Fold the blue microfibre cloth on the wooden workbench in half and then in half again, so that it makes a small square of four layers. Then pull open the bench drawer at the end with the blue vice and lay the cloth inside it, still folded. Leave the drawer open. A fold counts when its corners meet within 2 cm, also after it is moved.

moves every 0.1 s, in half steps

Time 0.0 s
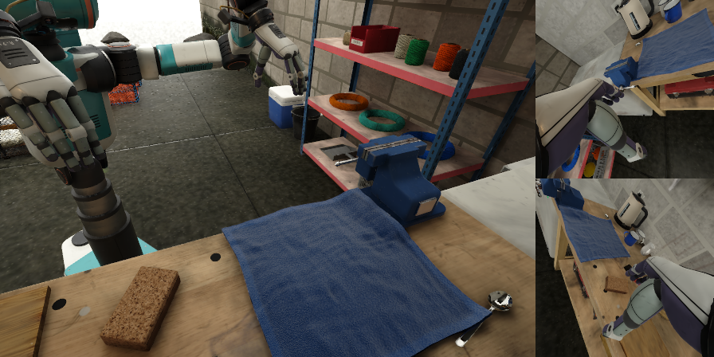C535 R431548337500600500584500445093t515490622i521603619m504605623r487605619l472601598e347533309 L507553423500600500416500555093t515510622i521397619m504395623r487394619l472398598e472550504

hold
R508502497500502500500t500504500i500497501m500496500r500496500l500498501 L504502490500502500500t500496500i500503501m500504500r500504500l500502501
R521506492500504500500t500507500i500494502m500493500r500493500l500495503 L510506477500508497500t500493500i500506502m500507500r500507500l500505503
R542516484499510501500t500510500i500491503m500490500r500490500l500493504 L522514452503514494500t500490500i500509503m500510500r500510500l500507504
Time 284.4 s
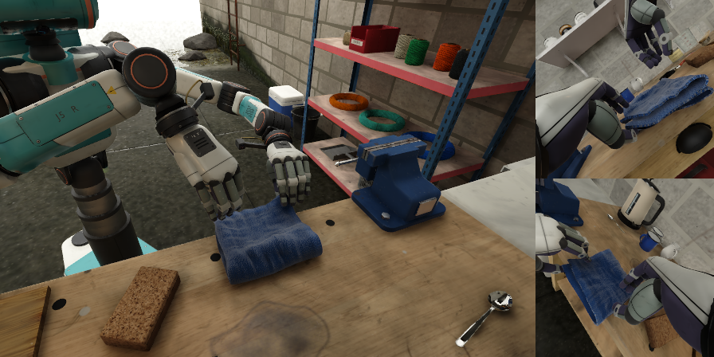C535 R482578344507599508573500432030t515525622i521570623m504570623r488571619l472572608e389554322 L509591360512573433487568572038t515480622i521426623m504428623r487428620l472425607e472583484

R500498500 L501502493t500496500i500507500m500505500r500506500l500506500
R500500497 L500504492t500496500i500507500m500505500r500506500
L498502496t500496500i500507500m500505500r500506500l500504500
L499502501t500496500i500507499m500505500r500506500l500505500
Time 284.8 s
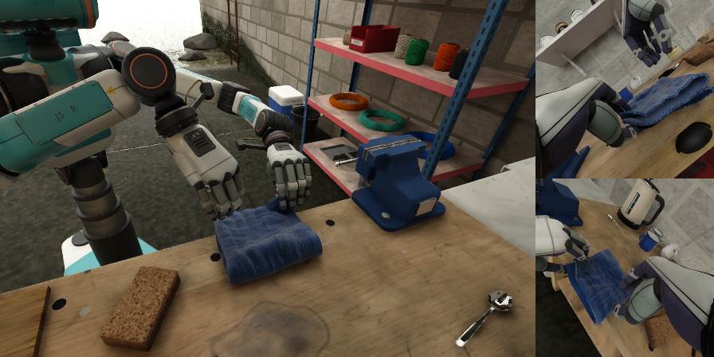C535 R482578344507599508573500432030t515525622i521570623m504570623r488571619l472572608e389554322 L509591358511574434487567573028t515476622i521433623m504434623r487435620l472430608e473582482

L499502504t500495500i500507499m500505500r500506500l500506500
L499502507t500495500m500505500r500506500l500505500
L499502507t500495500m500505500r500506500l500505500
L497504506t500495500i500502500m500505500r500506500l500504500
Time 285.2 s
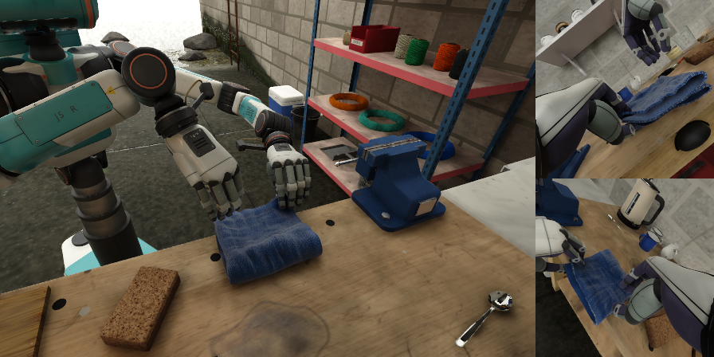C535 R482578344507599508573500432030t515525622i521570623m504570623r488571619l472572608e389554322 L509592359511574434487567573015t515471622i521441622m504440623r487443620l472437608e472583483

L497504506t500495500i500504499m500505500r500506500l500504500
L499502504t500495500i500505499m500505500r500506500l500504500
L499500504t500494500m500505500r500506500l500504500
L499502504t499494500i500503499m500505500l500505499
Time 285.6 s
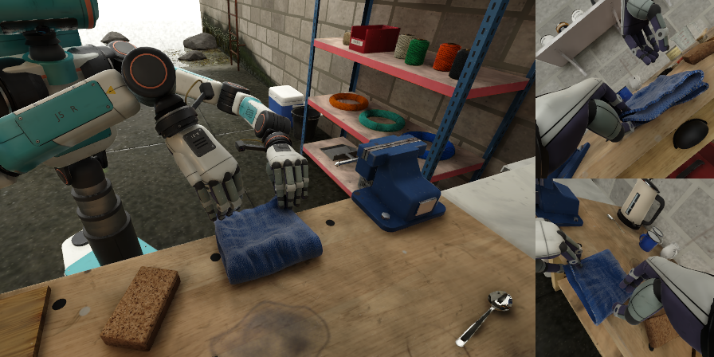C535 R482578344507599508573500432030t515525622i521570623m504570623r488571619l472572608e389554322 L509593360511574434487567573006t515466622i521444621m504446623r487450620l472442608e472583484

Lt500493500i500504499m500506500l500505499
Lt500492499m500506500
Lt500493499i500502499m500505499l500501500
Lt500496499i500504499
